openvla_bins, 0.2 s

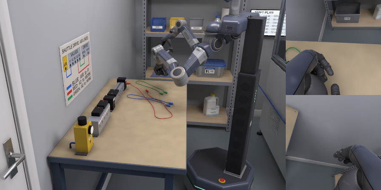R 180 -355 2174, 0 92 38, -84 -20 50, 96, tips 15 -12 123, 21 106 124, 4 106 125, -13 107 122, -28 104 102. L 166 -135 1993, 43 86 25, 33 11 -94, 10, tips 17 -29 106, 17 -64 108, 6 -44 74, -10 -40 66, -21 -39 59. Base. Camera 725, 0 -92 -38

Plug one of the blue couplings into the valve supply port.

128 128 128 128 128 128 255 128 128 128 128 128 128 128 128 128 128 128 128 128 128 128 139 128 129 130 154 140 25 128 128 128 128 128 128 128 128 128 128 128 128 128 128 128 128 128 128
